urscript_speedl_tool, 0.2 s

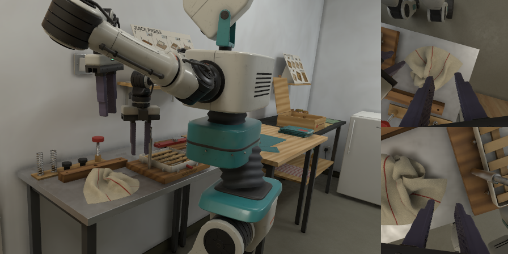R -162 324 1028, 1 100 0, 92 -1 39, 36. L -238 157 878, 5 100 6, -28 7 -96, 36. Base. Camera 450, 2 21 98, 100 -7 0

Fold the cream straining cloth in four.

speedl(in_tool([0.039, -0.081, 0.175, 0.00, 0.00, 0.00]), a=5) # right
rq_move(184) # right
speedl(in_tool([-0.082, 0.063, 0.256, -0.06, -0.01, -0.92]), a=5) # left
rq_move(183) # left
set_base([0.000, 0.000, 0.00])
